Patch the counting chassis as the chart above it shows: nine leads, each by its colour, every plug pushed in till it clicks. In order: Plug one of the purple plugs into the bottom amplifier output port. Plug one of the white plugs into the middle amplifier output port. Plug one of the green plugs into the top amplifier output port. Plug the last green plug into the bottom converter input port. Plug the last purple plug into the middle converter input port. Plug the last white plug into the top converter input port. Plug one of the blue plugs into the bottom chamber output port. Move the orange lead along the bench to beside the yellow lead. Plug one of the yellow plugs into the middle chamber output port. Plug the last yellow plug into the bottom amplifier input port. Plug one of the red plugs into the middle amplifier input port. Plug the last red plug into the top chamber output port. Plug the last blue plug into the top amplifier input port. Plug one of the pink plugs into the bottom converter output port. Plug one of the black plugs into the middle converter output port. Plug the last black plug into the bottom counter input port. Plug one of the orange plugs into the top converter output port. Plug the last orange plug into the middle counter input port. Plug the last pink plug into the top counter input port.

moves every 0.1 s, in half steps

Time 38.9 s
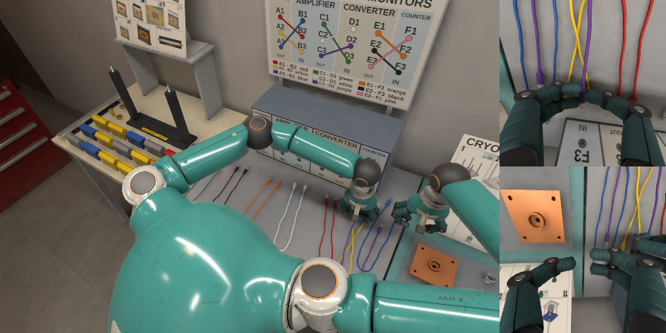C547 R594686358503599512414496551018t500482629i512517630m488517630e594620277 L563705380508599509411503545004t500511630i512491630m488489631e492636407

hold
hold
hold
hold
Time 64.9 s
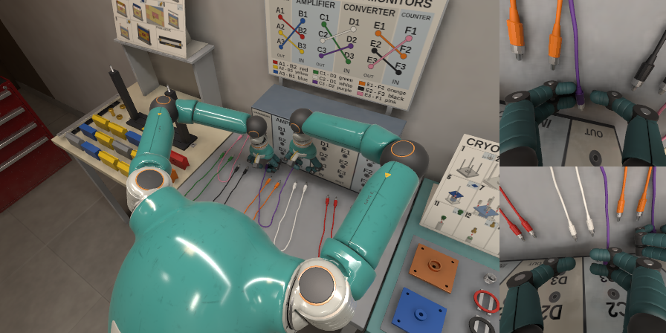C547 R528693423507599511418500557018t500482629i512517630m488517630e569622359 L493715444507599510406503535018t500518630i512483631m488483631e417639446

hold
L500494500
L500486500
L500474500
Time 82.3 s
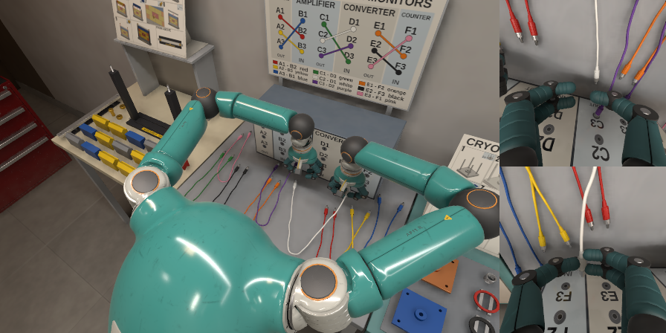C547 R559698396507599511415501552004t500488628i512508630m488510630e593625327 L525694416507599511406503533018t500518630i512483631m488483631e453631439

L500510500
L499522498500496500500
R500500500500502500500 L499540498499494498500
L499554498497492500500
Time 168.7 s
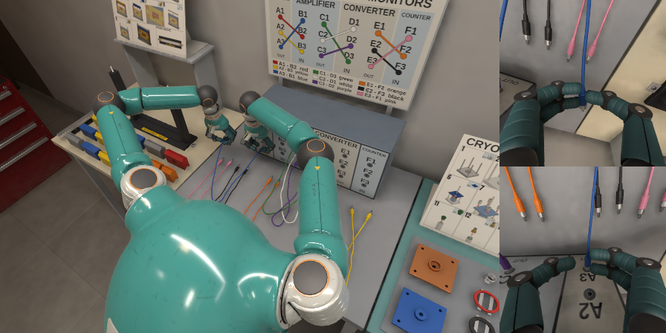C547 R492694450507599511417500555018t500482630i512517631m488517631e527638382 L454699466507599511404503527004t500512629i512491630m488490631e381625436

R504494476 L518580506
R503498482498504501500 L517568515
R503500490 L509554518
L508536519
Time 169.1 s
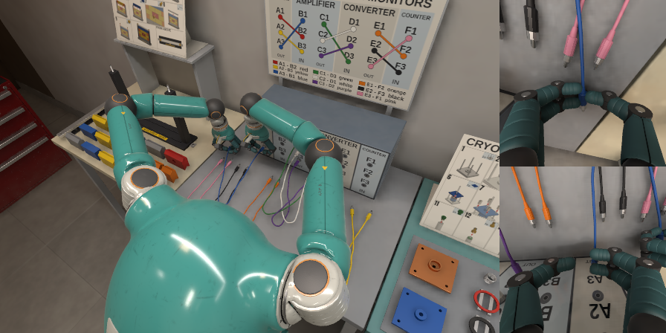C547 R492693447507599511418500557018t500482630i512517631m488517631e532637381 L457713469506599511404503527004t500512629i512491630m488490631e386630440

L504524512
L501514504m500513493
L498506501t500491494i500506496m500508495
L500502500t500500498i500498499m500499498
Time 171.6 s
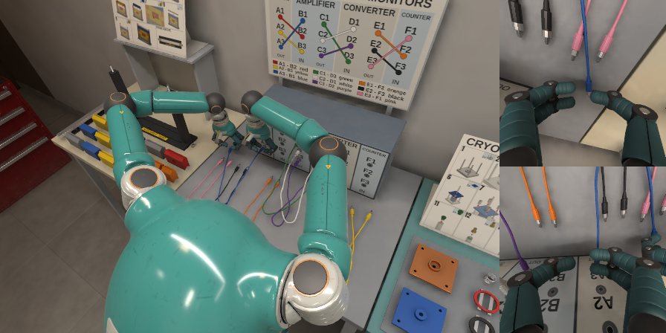C547 R494689445507599511418499557018t500482630i512517631m488517631e535635380 L459705468507599511404504529019t500518630i512483631m488483630e386629440

R533438464502498503500 L533474464498508497500
R540428458502500503500 L539468456498510497500
R542426454501500504500 L543468451499510498500e521488507
R547438447501498504500 L548472444498512497500e529484508
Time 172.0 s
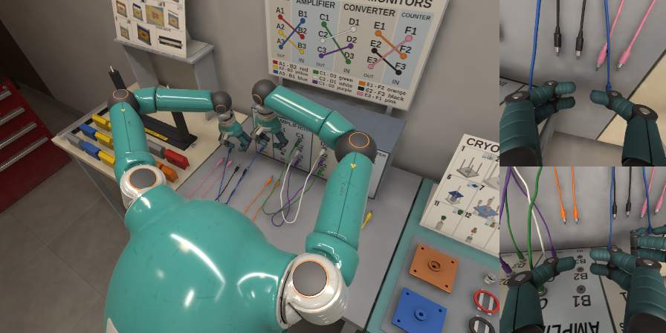C547 R503674435504599513417496556018t500482630i512517631m488517631e549627374 L468698458510599509407506536019t500518630i512483631m488483630e390627441

R552456443501498504500 L552480440498512497500
R560476434502498506500 L559488433498514497500
R565486431502498506500 L564492429498516494500
R565498428502498506500e582504432 L565500425498516494500
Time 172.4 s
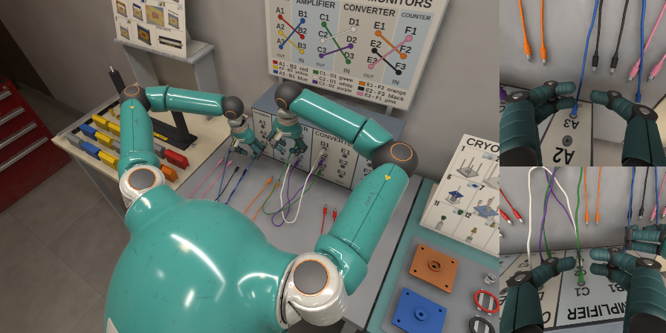C547 R516669421500599516417491555018t500482630i512517631m488517631e567626363 L482696443514599506412510546019t500518630i512483631m488483630e399626444

R562500430502498506500e575502427 L564506426496516495500
R559500436502500506500 L558516431498516497500
R549500446501500504500 L548526444499512496500
R534500463500498503500 L534528460499508496500
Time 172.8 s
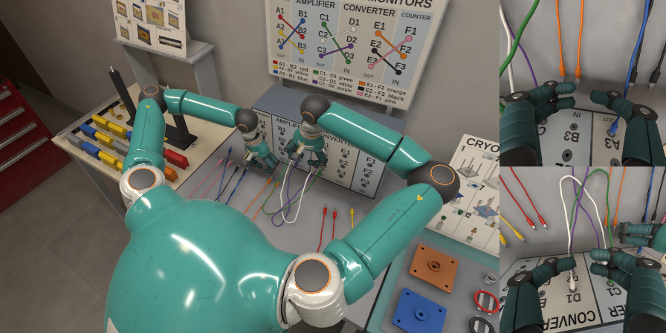C547 R526669409496598518417487554018t500482630i512517631m488517631e581627348 L493700430517598503417512554019t500518630i512483631m488483630e412629446

R521500478 L521524475498506497500
R510500490 L510514490
hold
hold
hold
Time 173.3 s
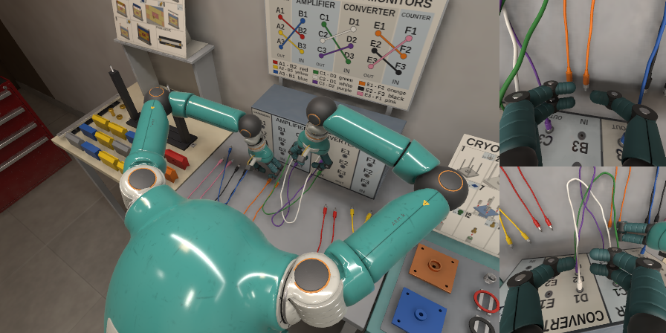C547 R529669406495598518416486553018t500482630i512517631m488517631e584627344 L496703427518598502418514556018t500518630i512483631m488483630e415632447

L500508500500500503500
L499520498497498505500
L500532497495498507500e514510502
L499538498493498508500
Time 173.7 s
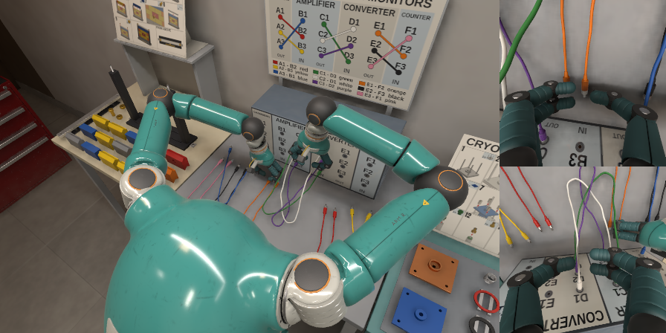C547 R529669406495598518416487553018t500482630i512517631m488517631e584627344 L495708427515599500417512555018t500518630i512483631m488483630e417633447

L499538498495498507500
L499536498
L497524502
L491514505
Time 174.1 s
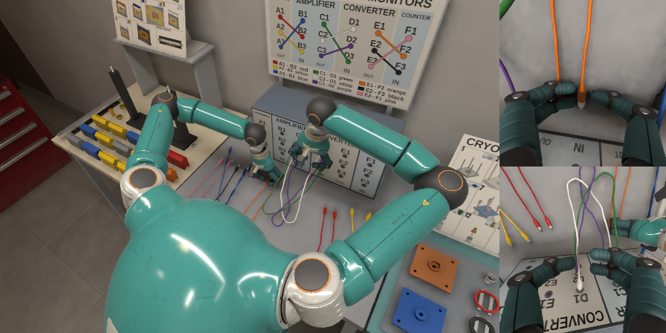C547 R529669406495598517416487553018t500482630i512517631m488517631e584627344 L495714427512599498417511554018t500518630i512483631m488483630e419637447

L488506507
L487502510503498500500
L491502507506496501500
L495502504508496501500
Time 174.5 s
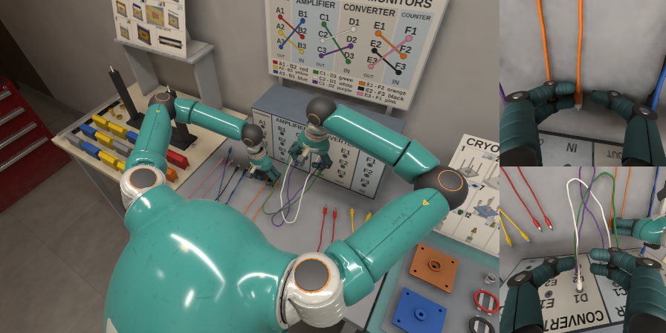C547 R529669406495598518416487553018t500482630i512517631m488517631e584627344 L492715428512599501416510553019t500518630i512483631m488483630e416637447

L500504500508496501500
L502504499508496501500t500496500i500505500m500504501
L500504497506496501500t500495500
L500504497503498500500t500496500i500505500m500505500
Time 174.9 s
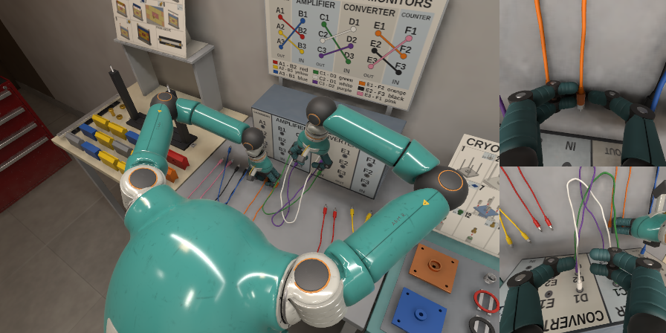C547 R529669406495598518416487553018t500482630i512517631m488517631e584627344 L493715428511599506414507551012t500515630i512487631m488485631e418637447

Lt500497500i500505500m500506500
L500504500t500497500i500505500m500506500
Li500505500m500505500
Lt500499499i500501499m500502498
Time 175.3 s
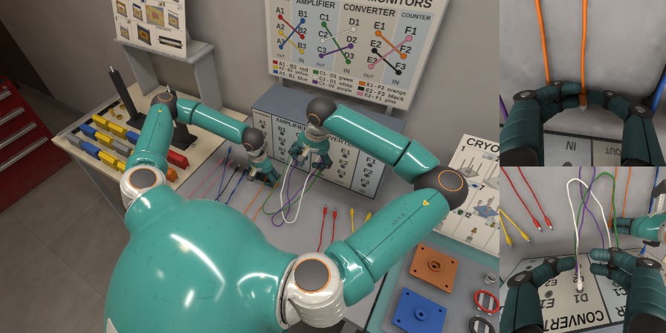C547 R529669406495598518416487553018t500482630i512517631m488517631e584627344 L493715428511599507414506551006t500513630i512490631m488490632e418637447

L500502500t500493496i500506497m500507496
L500496500t500488492i500510494m500511493
L498480501t500486491i500512494m500512493
R498500501 L498462501
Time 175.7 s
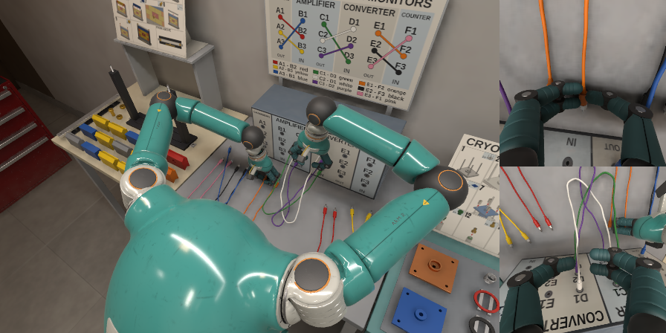C547 R529669406495598518416487553018t500482630i512517631m488517631e584627344 L492712428511599507414506551004t500512629i512492630m488490630e418636447

R492500503 L493444501501498502500m500512493
R485500510 L483432501501496502500e476456496
R468502521499500496500 L461436503501494502500e458454492
R451504531498500494500 L440448505501492504500
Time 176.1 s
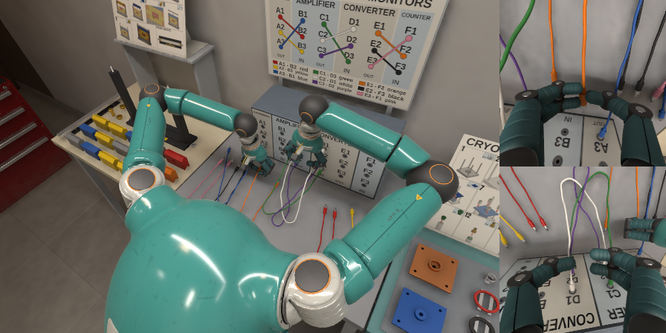C547 R526669408496598517416488553018t500482630i512517631m488517631e581627348 L488701428511599508413505549004t500512629i512492630m488490630e413628446

R434504545498500494500 L419466508501488504500
R424506553495500494500 L408484509501486504500
R423508551495500494500 L405494509502486506500
R426516549497502492500e422490559 L409494508502486506500
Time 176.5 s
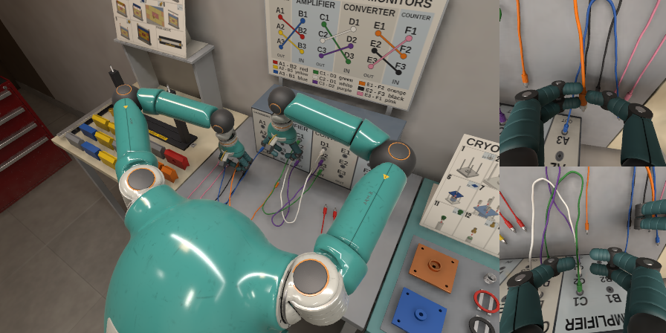C547 R508671420502599513416494554018t500482630i512517631m488517631e566626364 L467695430506599510408501539004t500512629i512492630m488490630e394624442

R441536539 L428496506501490504500
R457556526500500497500 L450498504501492504500
R482576512 L476500501
R495578504
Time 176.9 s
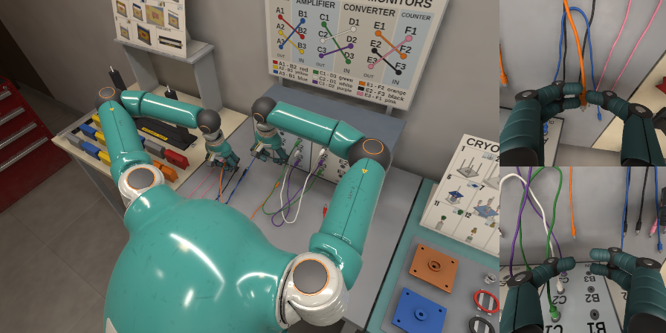C547 R501684425504599512416497554018t500482630i512517631m488517631e556630371 L457695431503599511406499534004t500512629i512492630m488490630e384622437

R500564500 L500500500
R500544500
R500522500
hold
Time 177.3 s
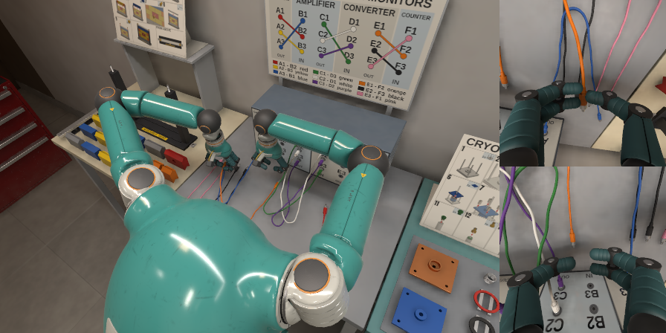C547 R501692425504599513416496554018t500482630i512517631m488517631e557636371 L457695431503599511406499534004t500512629i512492630m488490630e384622437

R500500500
hold
R500502500
R500510500
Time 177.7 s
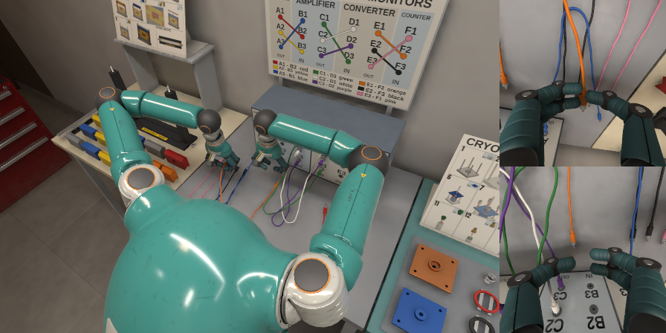C547 R501693425504599513416496554018t500482630i512517631m488517631e557636371 L457695431503599511406499534004t500512629i512492630m488490630e384622437

R499524498
R499542496
R499556496
R503558495e504524499
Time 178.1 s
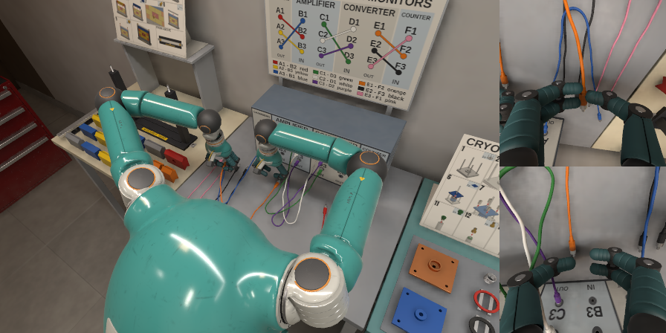C547 R501701425504599513416496554018t500482630i512517631m488517631e557641371 L457695431503599511406499534004t500512629i512492630m488490630e384622437

R510554490499502498500
R516540488
R516532488
R513528490
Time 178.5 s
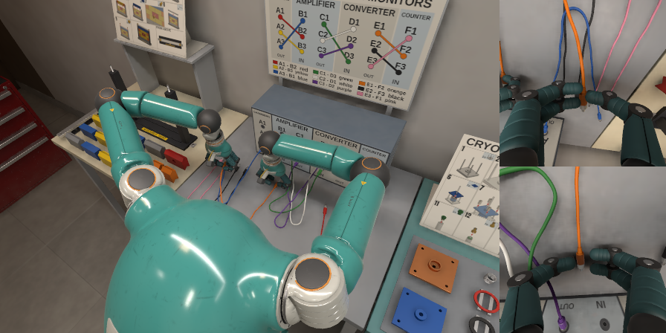C547 R503710422505599512416497555018t500482630i512517631m488517631e559645370 L457695431503599511406499534004t500512629i512492630m488490630e384622437

R508524497t500505500i500496500m500496500
R504516499t500506500i500495500m500495500
R502510499i500495500m500495500
R500504500t500504500i500495500m500495500
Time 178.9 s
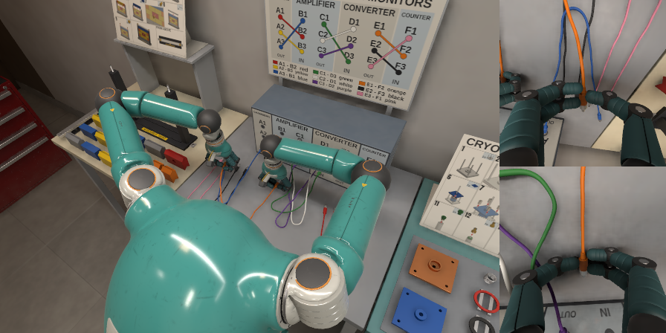C547 R504714422505599512416497555009t500487630i512513630m488513631e560647369 L457695431503599511406499534004t500512629i512492630m488490630e384623437

Rt500503500i500495500m500495500
R500504500t500498500i500495500m500501500
Rt500501498i500498499m500497498
Rt500508495i500494497m500493496
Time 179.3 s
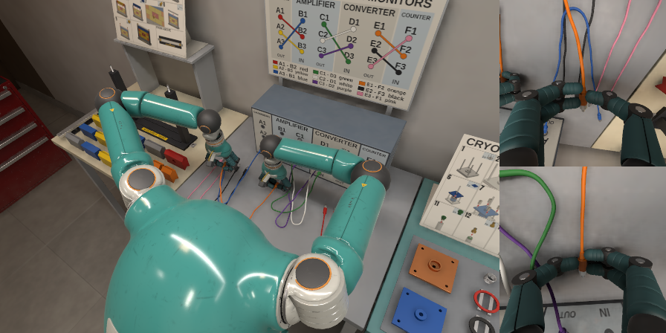C547 R504714422505599512416497555007t500487629i512510630m488511630e560647369 L457695431503599511406499534004t500512629i512492630m488490630e384623437

R502502499t500513492i500491495m500489494
R500490500t500514492i500490495m500488494
R498478501m500489494
R491466507
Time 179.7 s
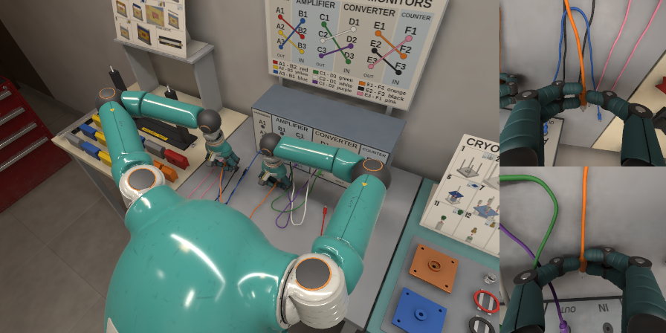C547 R504711422505599512416497555004t500489629i512509630m488510630e560646369 L457695431503599511406499534004t500512629i512492630m488490630e384623437

R485464510i500490494m500488494
R482470512
R485480510
R491490505
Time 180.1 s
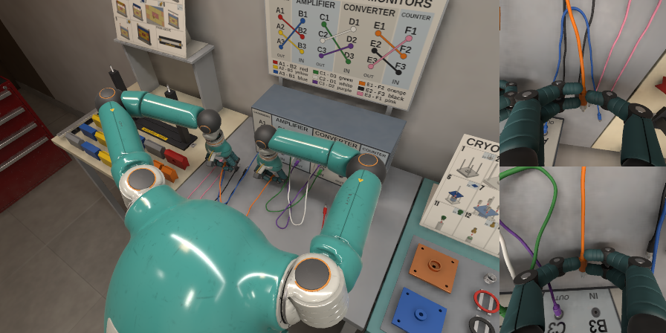C547 R501706424505599512416497555004t500489629i512509630m488510630e557643371 L457695431503599511406499534004t500512629i512492630m488490630e384623437

R497496502
hold
hold
R500486500
R500466500
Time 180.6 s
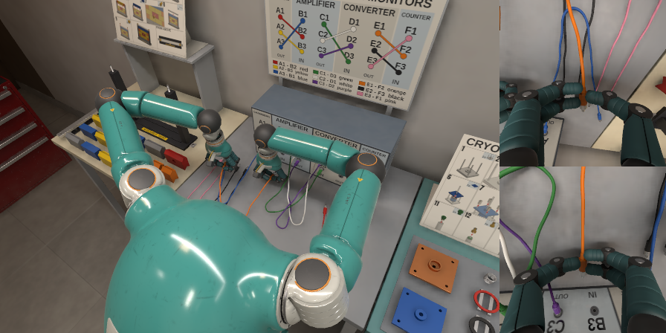C547 R500704424505599512416497555004t500489629i512509630m488510630e556642372 L457695431503599511406499534004t500512629i512492630m488490630e384623437

R501440502
R503422500e499450498
R500406500
R500400500 L500498500
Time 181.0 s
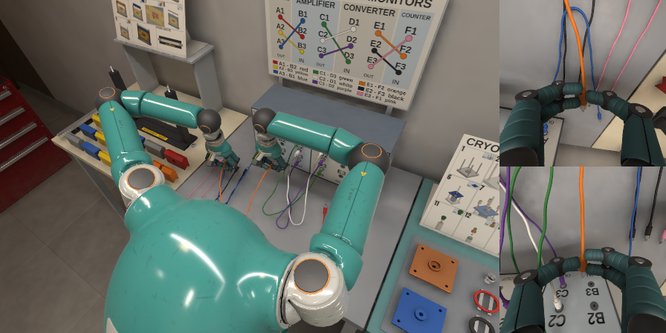C547 R500688424505599513416497555004t500489629i512509630m488510630e556633371 L457695431503599511406499534004t500512629i512492630m488490630e384622437

R505408496 L503488498
R509416495 L508470497
R514432492 L514446492500502500500
R517444486 L518424488
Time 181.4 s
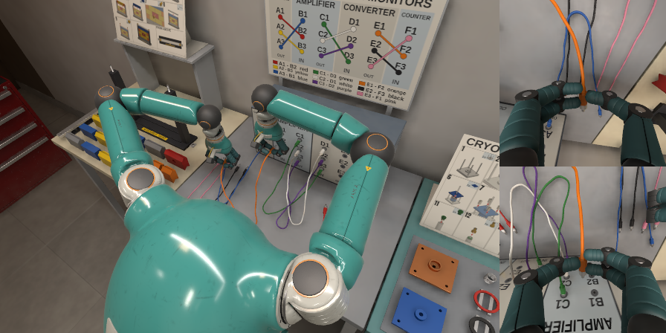C547 R502670423505599513417497555004t500489629i512509630m488510630e557624370 L459688430503599511406499535004t500512629i512492630m488491630e385620437

R522454483 L523410487500502500500
R523460481 L526404484e523464500
R525464480e519474479 L529406482500502500500e534464501
R528464475 L532412479e541466503
